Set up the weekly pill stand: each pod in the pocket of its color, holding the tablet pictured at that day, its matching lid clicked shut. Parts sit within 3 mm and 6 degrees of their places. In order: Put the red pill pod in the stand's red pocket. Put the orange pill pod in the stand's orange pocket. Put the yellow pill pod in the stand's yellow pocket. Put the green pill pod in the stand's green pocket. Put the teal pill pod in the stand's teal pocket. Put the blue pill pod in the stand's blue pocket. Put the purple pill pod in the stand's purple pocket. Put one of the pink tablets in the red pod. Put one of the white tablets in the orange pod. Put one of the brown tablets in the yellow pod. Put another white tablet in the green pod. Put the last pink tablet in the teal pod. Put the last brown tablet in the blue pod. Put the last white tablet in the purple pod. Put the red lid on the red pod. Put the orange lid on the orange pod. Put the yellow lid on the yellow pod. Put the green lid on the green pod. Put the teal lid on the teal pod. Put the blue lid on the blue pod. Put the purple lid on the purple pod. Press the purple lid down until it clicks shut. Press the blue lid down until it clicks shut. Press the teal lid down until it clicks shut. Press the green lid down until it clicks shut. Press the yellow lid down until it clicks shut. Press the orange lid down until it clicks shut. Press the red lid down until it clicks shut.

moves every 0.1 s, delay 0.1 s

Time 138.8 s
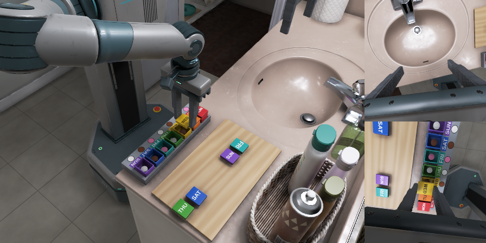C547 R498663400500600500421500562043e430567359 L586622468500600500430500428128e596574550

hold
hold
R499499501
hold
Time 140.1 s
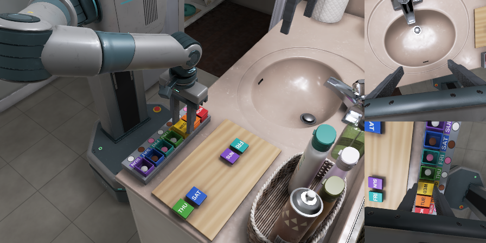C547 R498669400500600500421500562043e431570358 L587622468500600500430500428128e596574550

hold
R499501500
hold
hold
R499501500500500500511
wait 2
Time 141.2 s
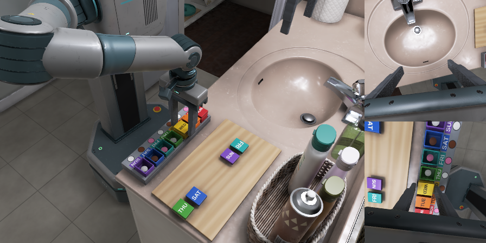C547 R498669400500600500421500562054e431570359 L586622468500600500430500428128e596574550

R499479482
R499481465
R499486449
R499493438500500500503
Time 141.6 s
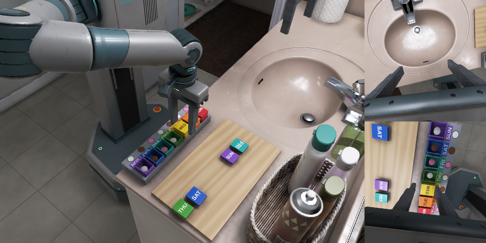C547 R498662393500600500421500562054e424568358 L587622468500600500430500428128e596574550

R499497433e478511494
R499499432e483511495
R499499432e488512495
R498500432e492513495
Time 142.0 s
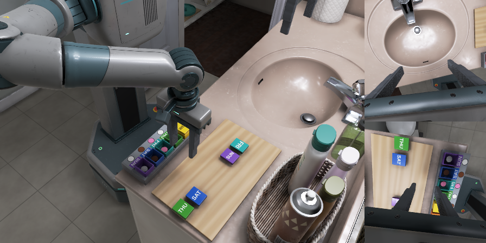C547 R498661369500600501421499562054e416573356 L586622468500600500430500428128e596575550

R499503432e498513496
R499509438e503515496
R499517449e507517496
R500521465e508517496
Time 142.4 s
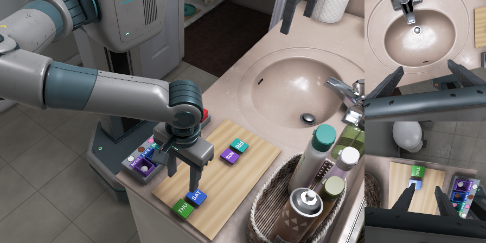C547 R498663346500600501421499562057e416578354 L586622468500600500430500428128e595574550

R500521482e507513497
R500515494
hold
hold
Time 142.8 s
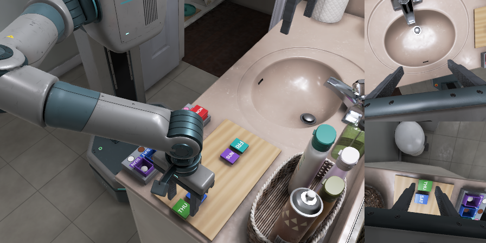C547 R498670339500600500421499562057e417581353 L586622468500600500430500428128e596574550

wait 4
R500499501
hold
hold
R500504502
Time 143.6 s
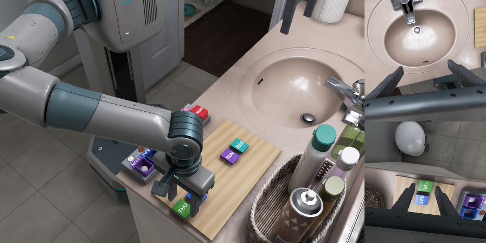C547 R499671339500600500421500562057e417581353 L586622468500600500430500428128e596574550

R500509502
R500512501
R499512501
R499508500
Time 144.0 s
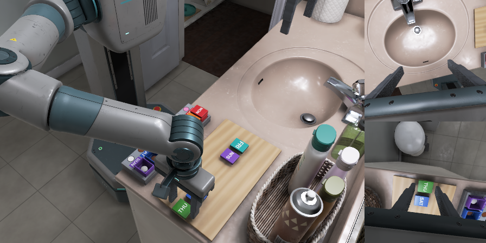C547 R499674339500600500421500562057e418583353 L586622468500600500430500428128e596574550

R499504501
hold
hold
R499500501500500499480
hold
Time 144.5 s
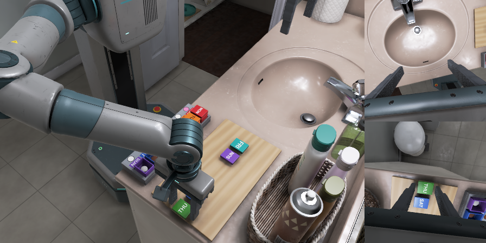C547 R499676339500600500421500562057e418584353 L586622468500600500430500428128e596574550

hold
hold
R500499500
R500499500500500500493
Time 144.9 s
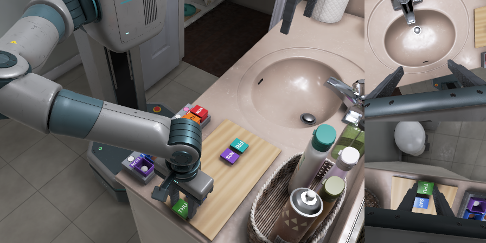C547 R499676339500600500421500562043e417584353 L586622468500600500430500428128e596574550

R500499500500500500504
R499499501
hold
hold
hold
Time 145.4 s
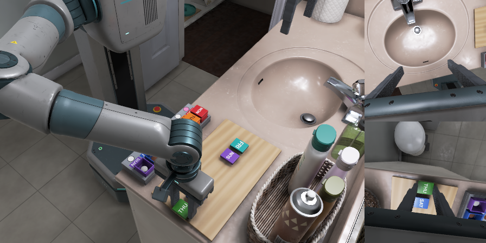C547 R499676339500600500421500562043e418584353 L586622468500600500430500428128e596574550

hold
R500494501
R499488501
R499476503
R498467508
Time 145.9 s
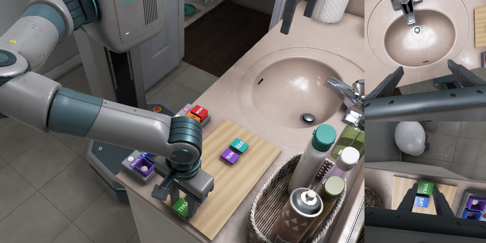C547 R499672339500600500421500562043e417582353 L586622468500600500430500428128e596574550

R497463523e496479505
R495465540
R493475556
R492485564
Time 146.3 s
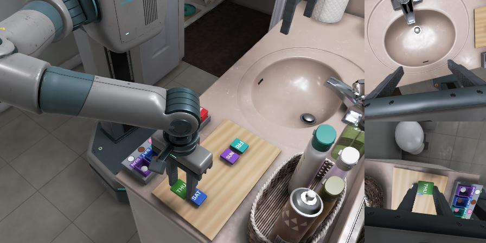C547 R497661351501600499421501562043e413575355 L586622468500600500430500428128e596574550

R491494568
R491498569e506489504
R491501568e511487505
R491503566501500501500
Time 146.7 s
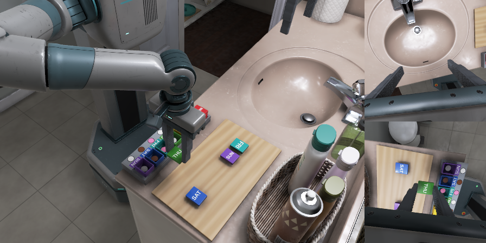C547 R494659375501600499421501562043e414570356 L586622468500600500430500428128e596574550

R492505558
R493508547
R496511530
R497512515
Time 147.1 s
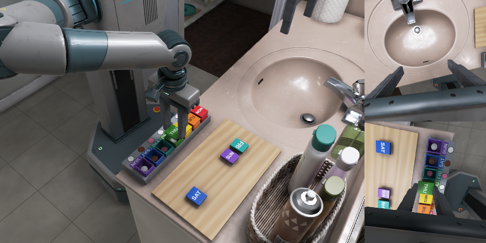C547 R492662392500600499421500562043e419568357 L586622468500600500430500428128e596574550

R499509505
hold
hold
hold
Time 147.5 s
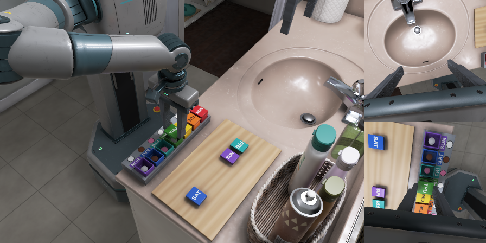C547 R492664393500600500421500562043e420569357 L586622468500600500430500428128e596574550

R499503500
R498506499
R498509499
R498509500
R499508500
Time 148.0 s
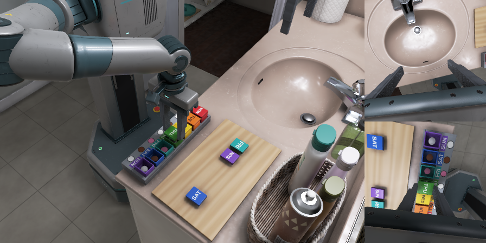C547 R492667393500600500421500562043e420571356 L586622468500600500430500428128e596574550

R500506500
R500504501
hold
R499501501
